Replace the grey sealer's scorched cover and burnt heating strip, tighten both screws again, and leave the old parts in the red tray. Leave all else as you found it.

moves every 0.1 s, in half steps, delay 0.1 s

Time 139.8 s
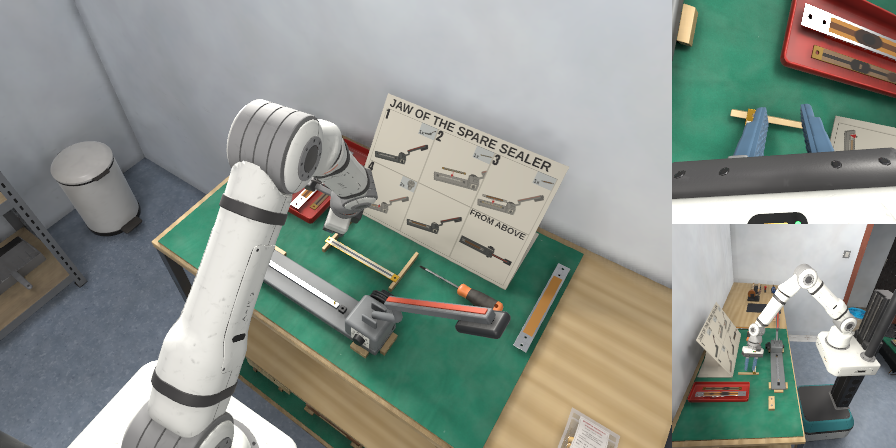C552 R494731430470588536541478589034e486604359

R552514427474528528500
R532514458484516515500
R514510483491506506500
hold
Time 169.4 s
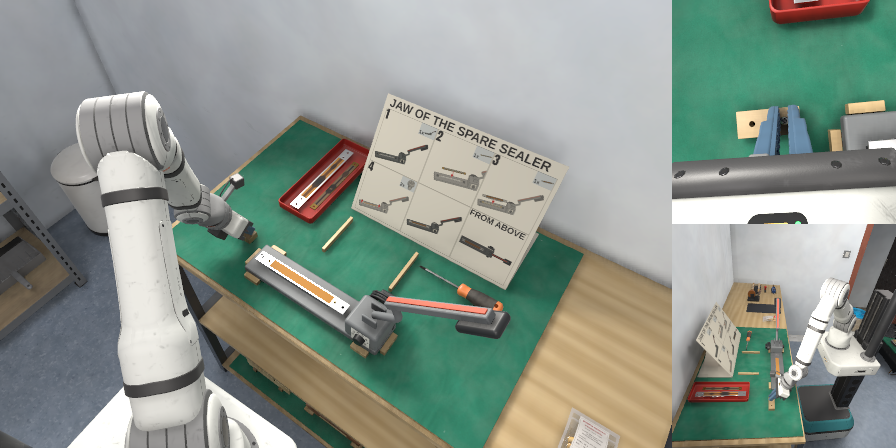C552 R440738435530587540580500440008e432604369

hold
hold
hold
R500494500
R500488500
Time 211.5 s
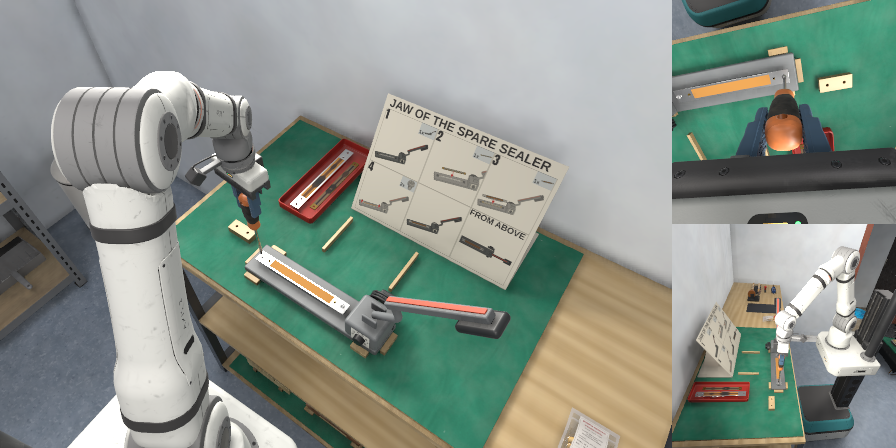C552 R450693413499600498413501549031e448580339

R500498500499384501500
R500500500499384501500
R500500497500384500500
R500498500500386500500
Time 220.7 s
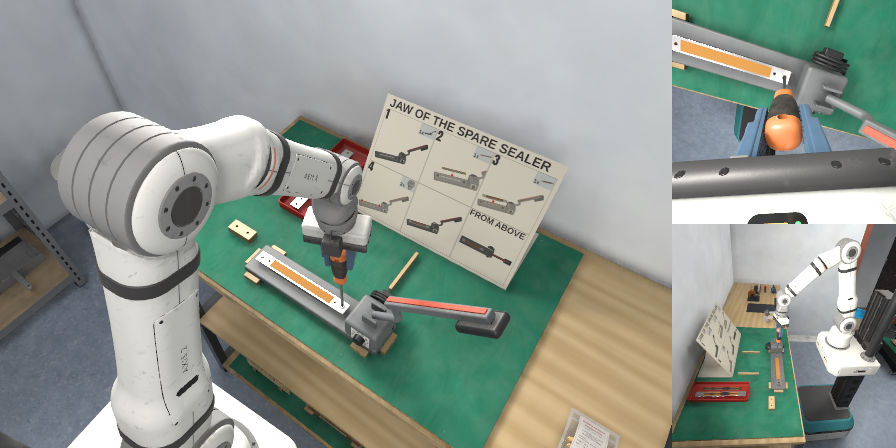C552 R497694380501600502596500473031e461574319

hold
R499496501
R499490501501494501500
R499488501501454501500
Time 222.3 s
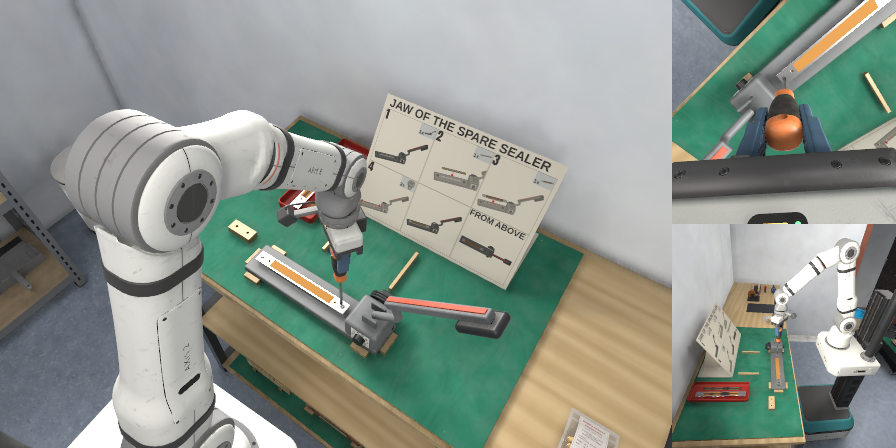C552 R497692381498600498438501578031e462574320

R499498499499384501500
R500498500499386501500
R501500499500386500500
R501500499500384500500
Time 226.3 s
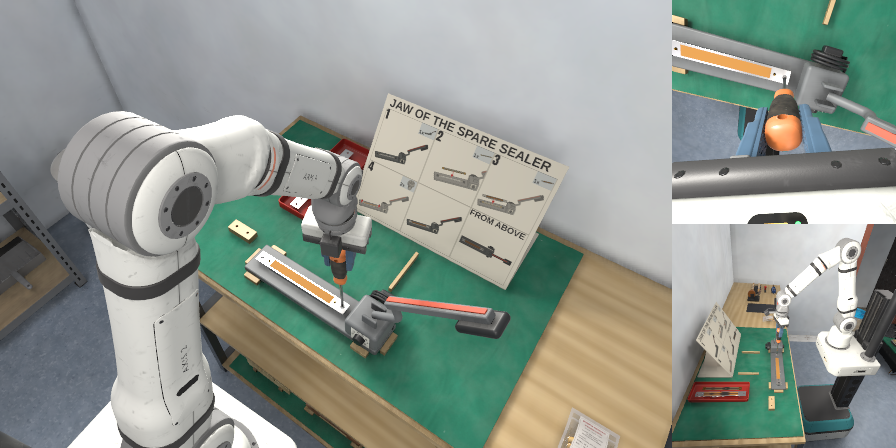C552 R497693380500600502596500473031e461573318

R499494501500408500500
R500500500499390501500
R500500500499386501500
R500498500499384501500
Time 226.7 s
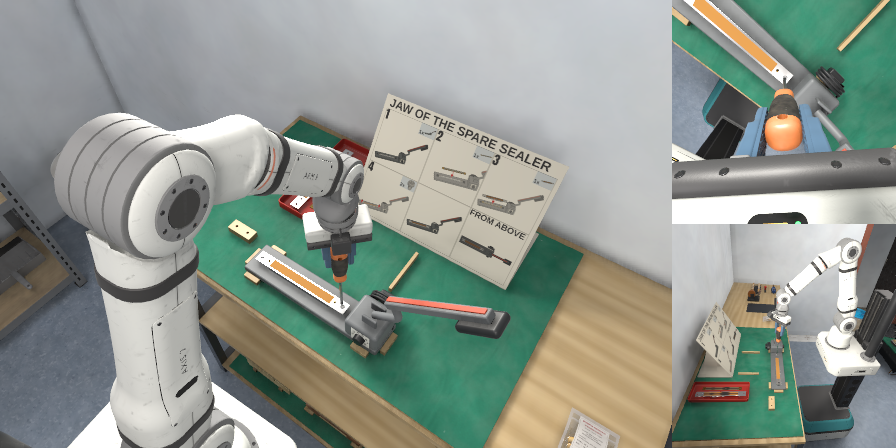C552 R497693381498600502592501538031e461574318

R500498500500384500500
R500500500500386500500
R501500499499386501500
R500500500499384501500
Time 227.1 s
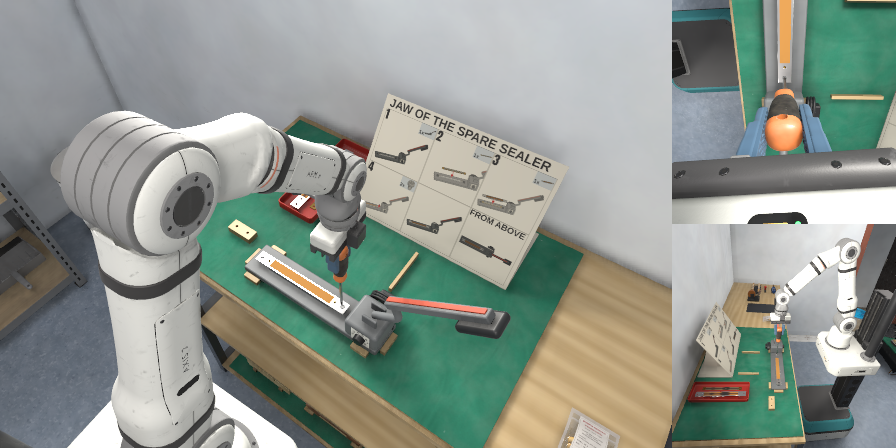C552 R497692381497600500531500595031e462574319

R500500500499384501500
R499500499500384500500
R499498499500384500500
R500498500497384500500
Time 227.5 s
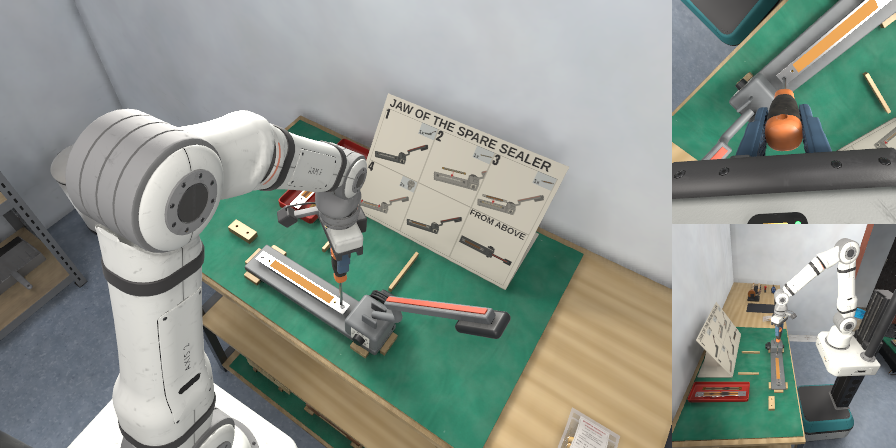C552 R497692380498600498447500585031e461574319

R501500501497386500500
R500500500499386501500
R500498497500384500500
R501498499500384500500
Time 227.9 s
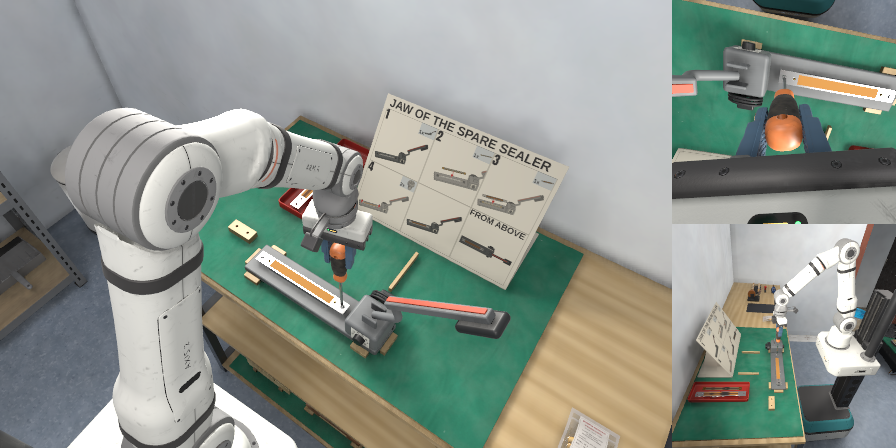C552 R497692381500600497401501514031e461574319

R500500500499386501500
R500500500499386501500
R500500500500384500500
R500498500500384500500
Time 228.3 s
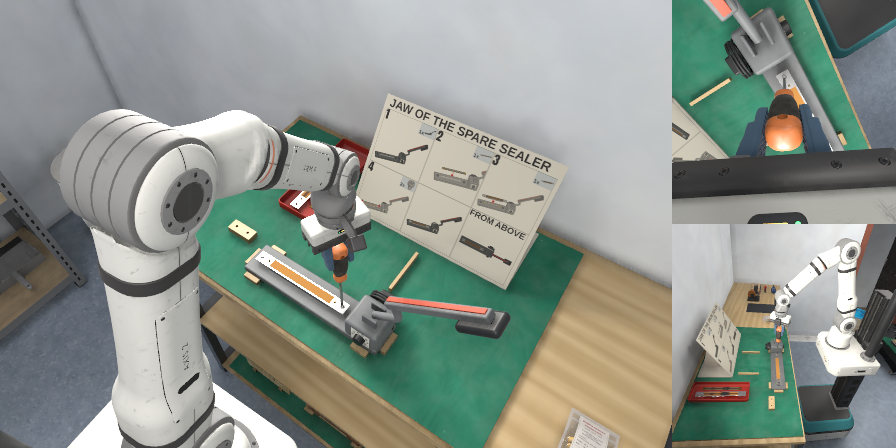C552 R497692380502600498425501434031e460574319

R500500500500392500500
R500508500500434500500
R500514500500484500500
R500510500500544500500
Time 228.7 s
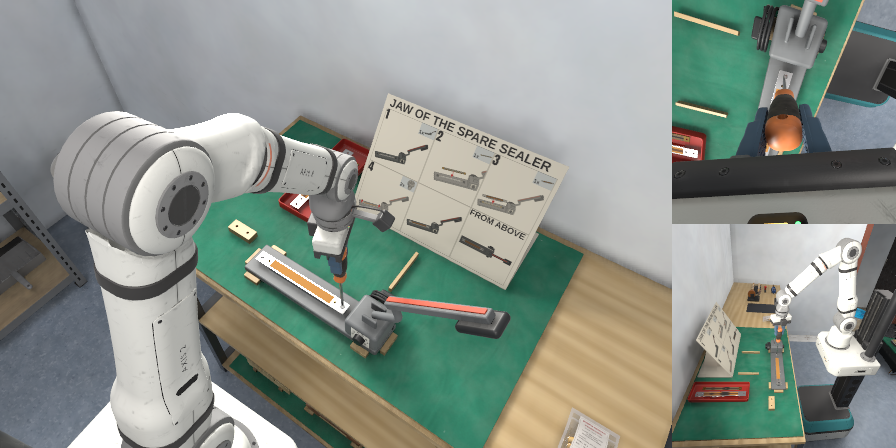C552 R497694380503600500477501403031e461574319

R500506500500592500500
R500506500501612499500
R500506500501616499500
R500506500500618500500
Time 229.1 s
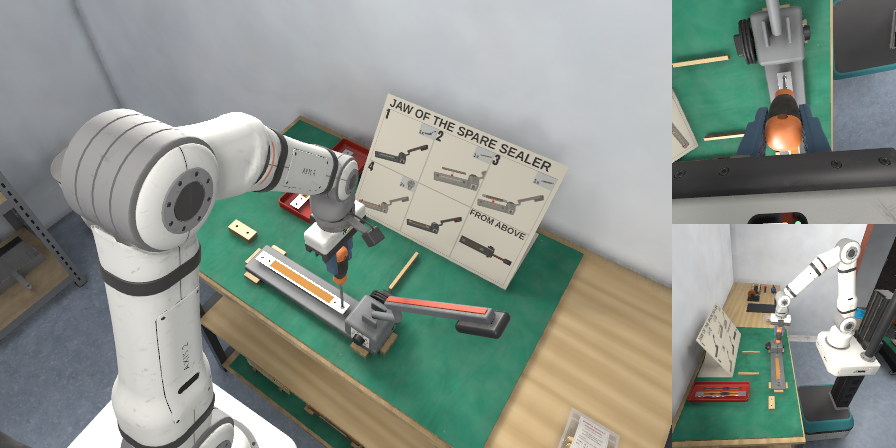C552 R497694380503600498423501437031e461574320

R500506500501618501500
R499506499503618500500
R499506499501618499500
R499506501501616501500
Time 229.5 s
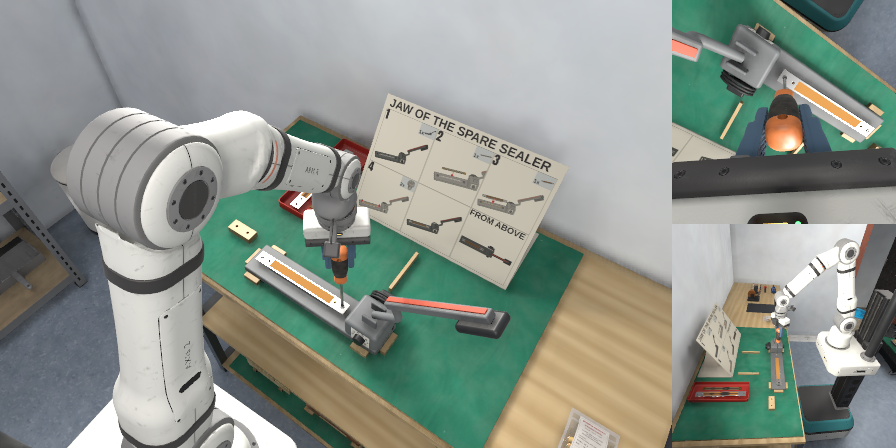C552 R497694380501600497402502519031e462574321

R500506500501616501500
R500506500501618501500
R499506499503618500500
R497506500501618501500
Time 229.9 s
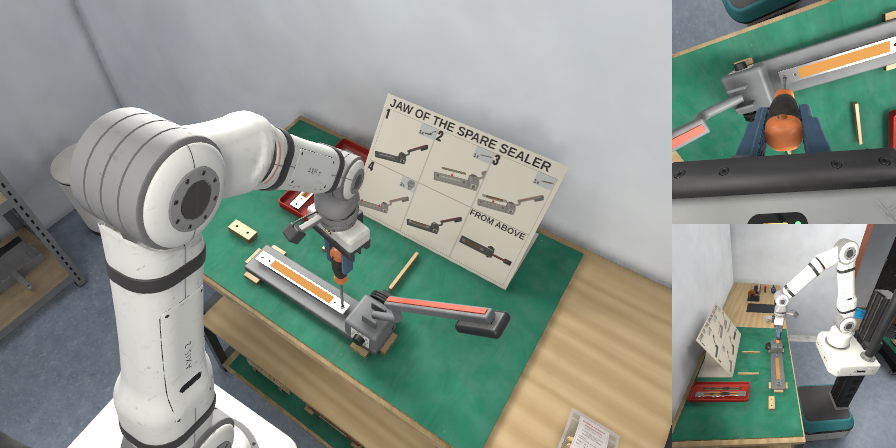C552 R497694381499600498450501587031e462574320

R497506500501618501500
R499506501501618501500
R497506500503618500500
R497506500503618500500
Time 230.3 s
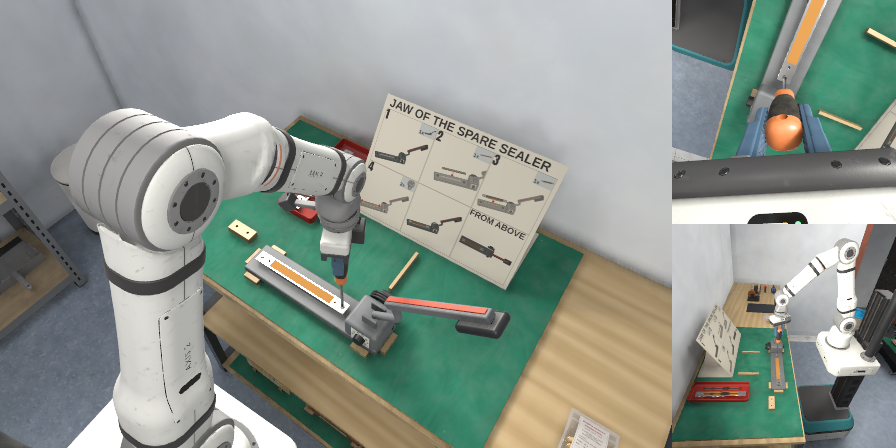C552 R497694380498600500545501590031e462574320

R499506501503618500500
R499506501501616501500
R499506501503616500500
R499506501503618500500
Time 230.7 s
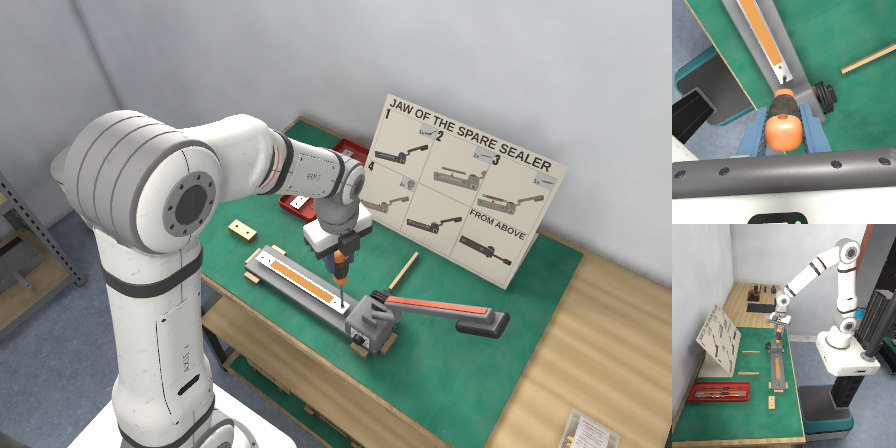C552 R497694380499600501594500535031e461574319

R500506500503610500500
R500506500501570501500
hold
hold
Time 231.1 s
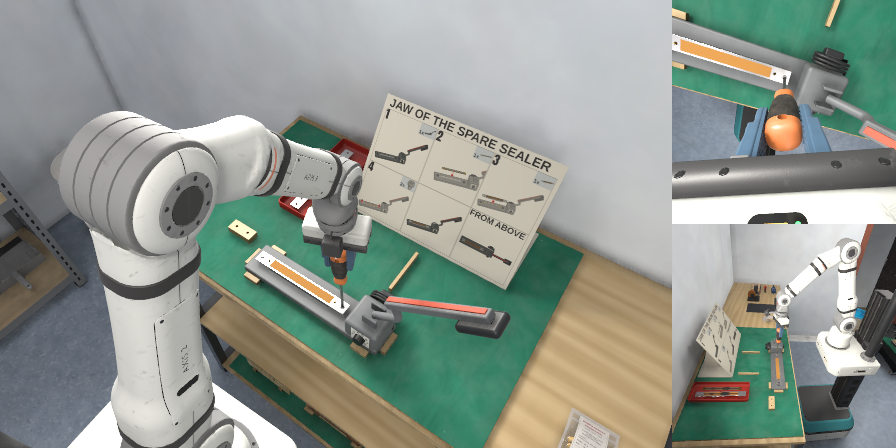C552 R497694380501600502596500473031e461574319

hold
R499496501501502501500
R499490501501494501500
R499488501501452501500
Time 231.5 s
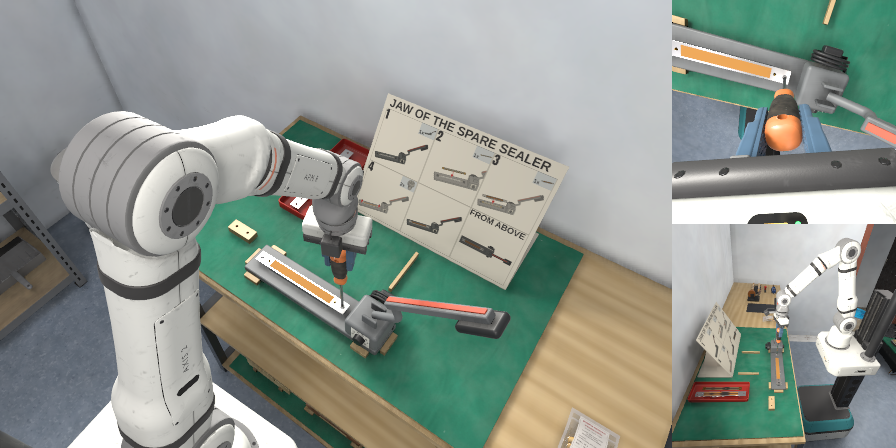C552 R497693381500600503598501479031e461574318

R499494499500408500500
R500498500500390500500
R500500500499386501500
R500500500499384501500
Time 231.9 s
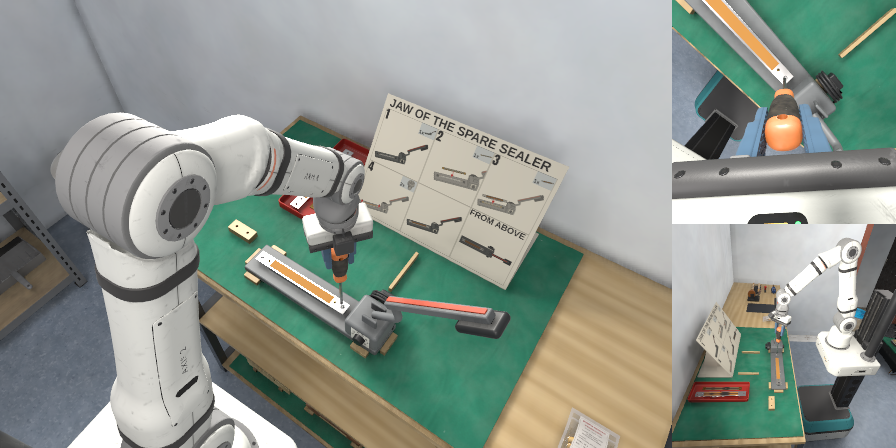C552 R497693381498600502588501548031e461574318

R500500500499384501500
R500498500500386500500
R500498500500386500500
R500500500499384501500
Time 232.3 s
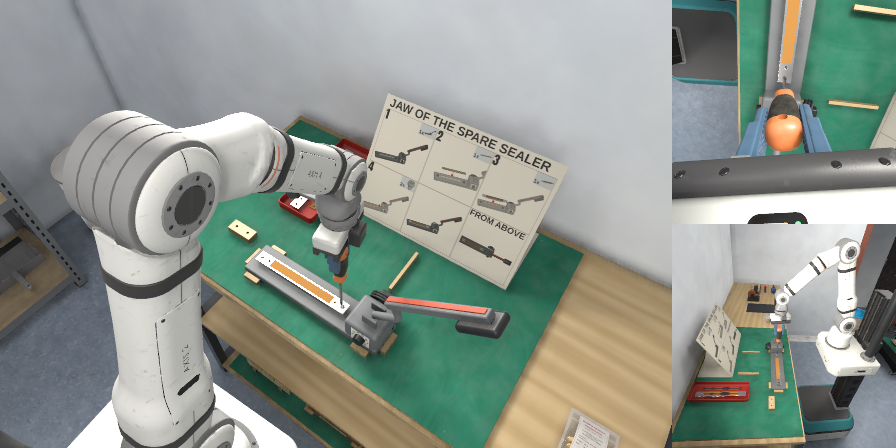C552 R497692381497600500520500598031e461574319

R500500500499384501500
R501500499499384501500
R501498499500384500500
R500500500500386500500
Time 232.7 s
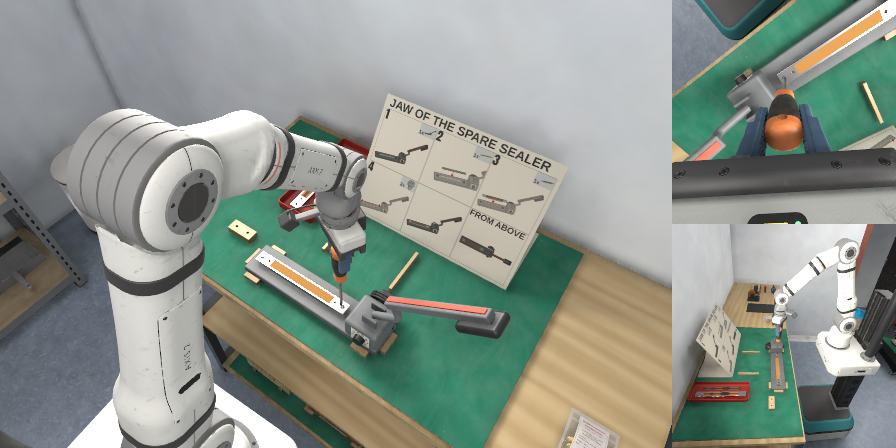C552 R497692381498600498430501571031e462574320

R499500501499386499500
R500500500497384500500
R500498500499384501500
R500500500499386501500
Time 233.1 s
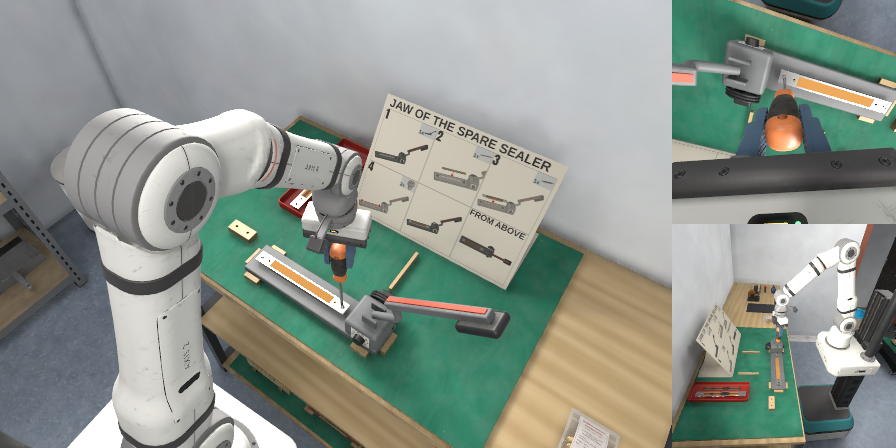C552 R497693381501600497400501492031e461574320

R499500499500386500500
R499498499500384500500
R501498499500384500500
R500498500499384501500
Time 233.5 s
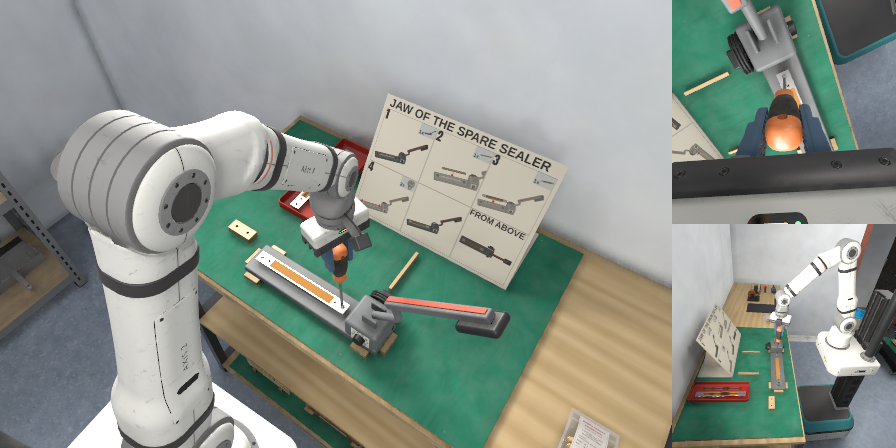C552 R497693380503600499433501426031e460574319

R500500500499392501500
R500508500500434500500
R500514500500484500500
R500512500500544500500
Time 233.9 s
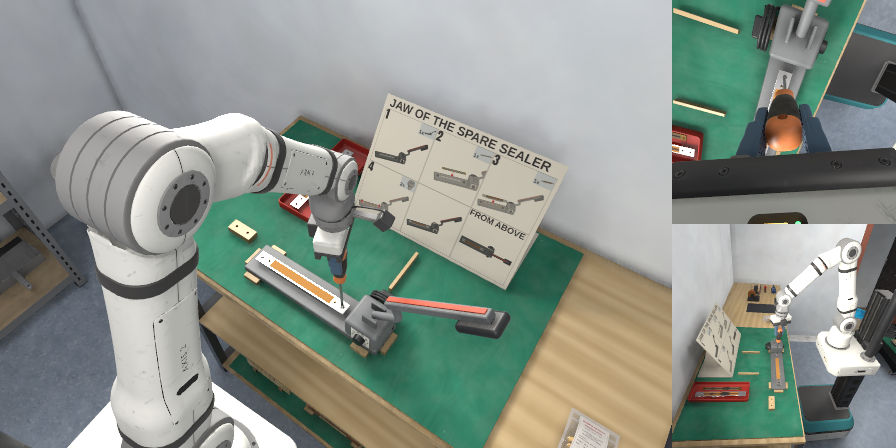C552 R497694380503600500476500403031e461574319

R500506500501592499500
R500506500501612499500
R500506500501616499500
R500506500501618499500
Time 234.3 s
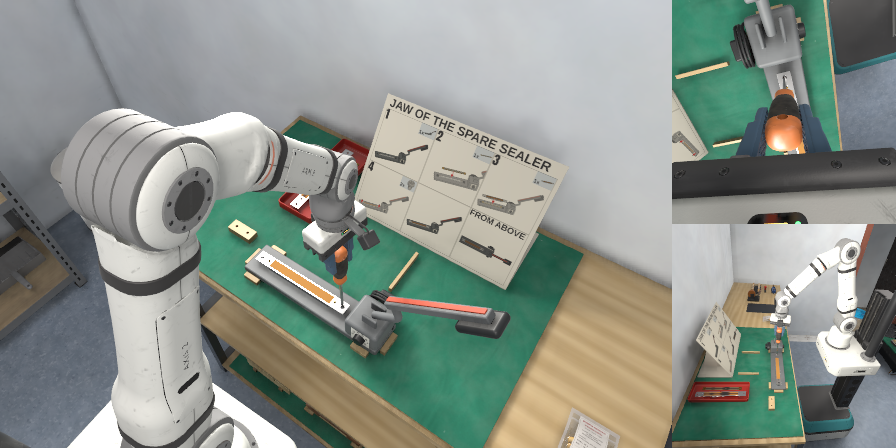C552 R497694381503600498416501445031e461574320

R500506500503618500500
R500506500501616501500
R500506500501616501500
R500506500501618501500
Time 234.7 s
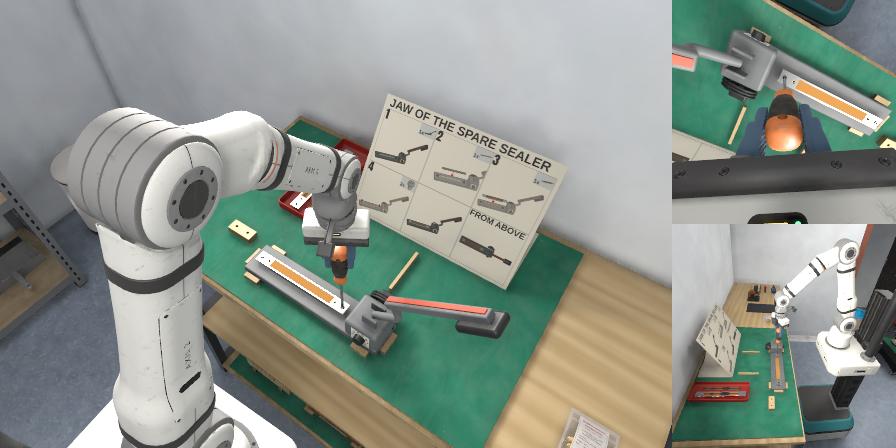C552 R497694381501600497404502529031e462574321

R499506499501618501500
R499506499501618501500
R497506500501618501500
R497506500501616501500
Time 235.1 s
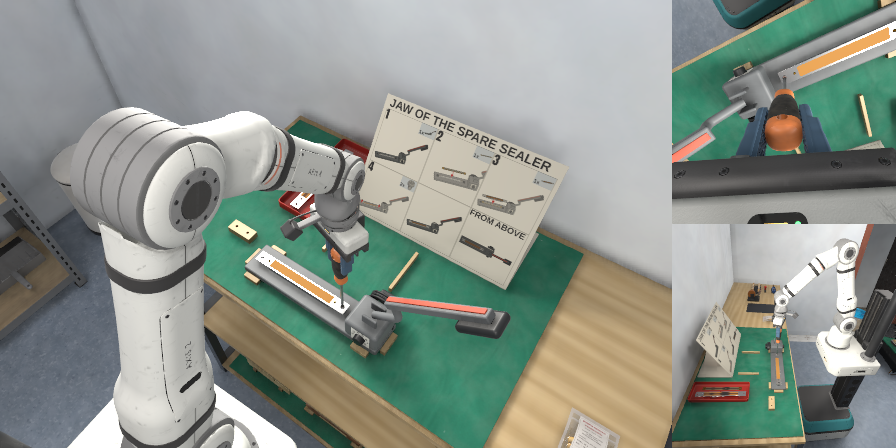C552 R497694380499600498471501596031e462574321

R497506500501616501500
R497506500501618501500
R497506500501618501500
R499506501501618501500
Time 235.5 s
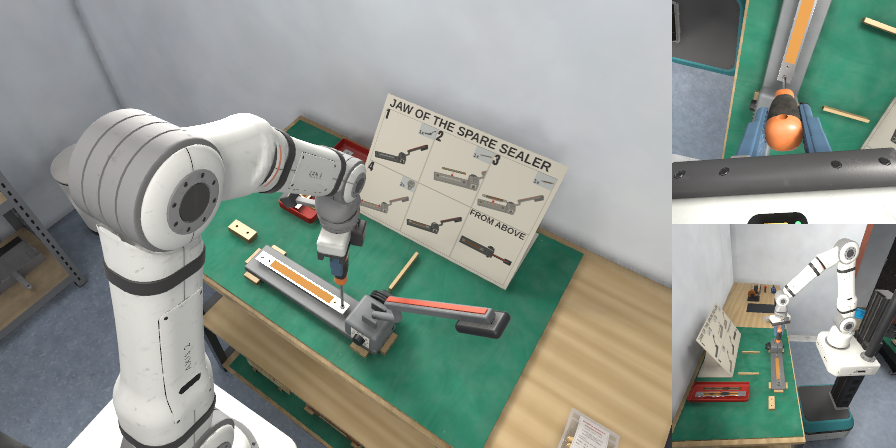C552 R497694380498600500545501589031e462574320

R499506501501616501500
R499506501503616500500
R497506500503618500500
R499506501503618500500
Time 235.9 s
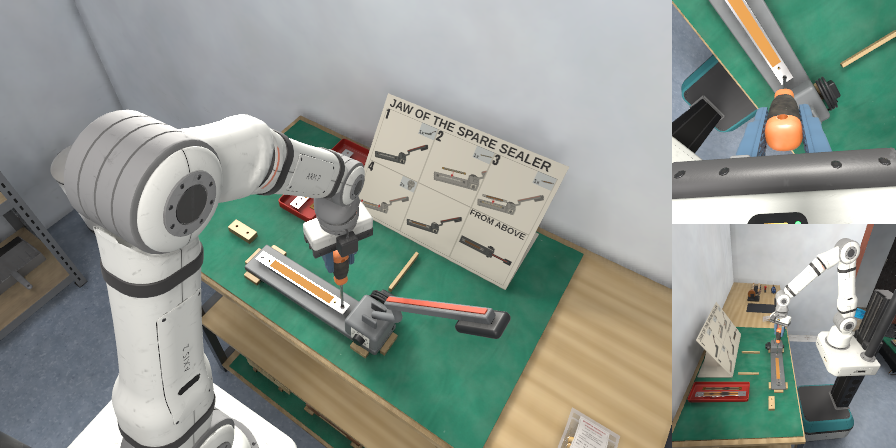C552 R497694380500600502597500524031e461574319

R499506501503608500500
R499506501503568500500
R500506500501526501500
hold
